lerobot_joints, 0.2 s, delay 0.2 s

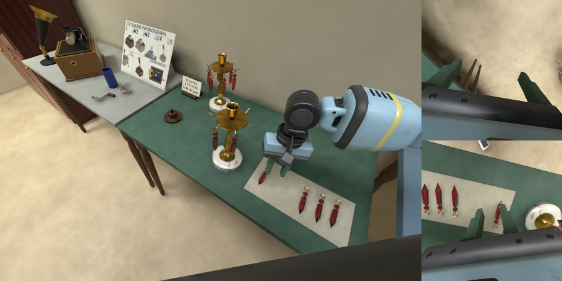R joints 103 54 -89 113 88 -86 78, 428 -244 132, -12 5 -99, 33 94 1, 31. L joints 136 78 -93 113 -78 106 -143, 399 420 328, 0 0 -100, 0 100 0, 110. Torso joints 436. Base. Camera 175 -12 585, 66 -10 -75, -15 -99 0
{"right_j1.pos": 102.6, "right_j2.pos": 53.9, "right_j3.pos": -89.4, "right_j4.pos": 113.0, "right_j5.pos": 88.4, "right_j6.pos": -85.9, "right_j7.pos": 78.1, "right_grip.pos": 28, "left_j1.pos": 135.7, "left_j2.pos": 78.2, "left_j3.pos": -92.7, "left_j4.pos": 113.1, "left_j5.pos": -77.9, "left_j6.pos": 105.8, "left_j7.pos": -143.4, "left_grip.pos": 100, "t1.pos": 435.9, "forward.pos": 0.0, "left.pos": 0.0, "turn_left.pos": 0.0}

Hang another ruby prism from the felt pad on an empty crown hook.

{"right_j1.pos": 96.9, "right_j2.pos": 58.4, "right_j3.pos": -89.5, "right_j4.pos": 99.0, "right_j5.pos": 104.6, "right_j6.pos": -87.4, "right_j7.pos": 67.0, "right_grip.pos": 28, "left_j1.pos": 135.6, "left_j2.pos": 78.2, "left_j3.pos": -92.8, "left_j4.pos": 113.0, "left_j5.pos": -78.0, "left_j6.pos": 105.7, "left_j7.pos": -143.5, "left_grip.pos": 100, "t1.pos": 436.6, "forward.pos": -0.1, "left.pos": 0.1, "turn_left.pos": 0.0}
